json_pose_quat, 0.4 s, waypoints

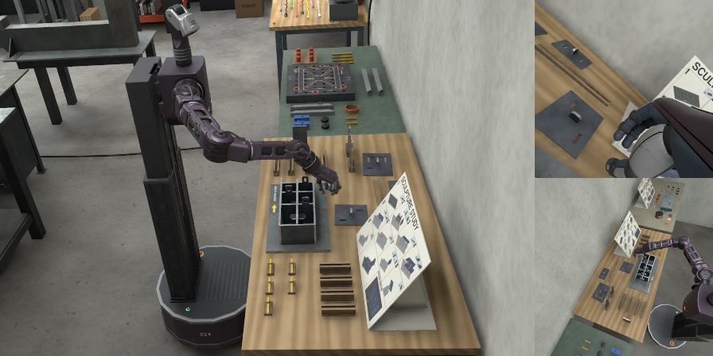R 557 -365 159, 0 1 -100, 100 -8 0, 19, tips 13 23 104, 20 55 105, 5 55 105, -9 34 55, -18 33 50. Base. Camera 477 -1885 1246, -7 83 -56, 100 3 -7
{"arm": {"position": [0.557, -0.365, 0.159], "rotation": [0.002, -0.733, -0.680, -0.002], "gripper": 0.019, "thumb": [0.013, 0.023, 0.104], "index": [0.020, 0.055, 0.105], "middle": [0.005, 0.055, 0.105], "ring": [-0.009, 0.034, 0.055], "little": [-0.018, 0.033, 0.050]}, "base": [0.000, 0.000, 0.000]}

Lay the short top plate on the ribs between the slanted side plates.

{"arm": {"position": [0.645, -0.302, 0.057], "rotation": [0.000, -0.733, -0.680, -0.002], "thumb": [0.012, 0.023, 0.104], "little": [-0.017, 0.033, 0.049]}}
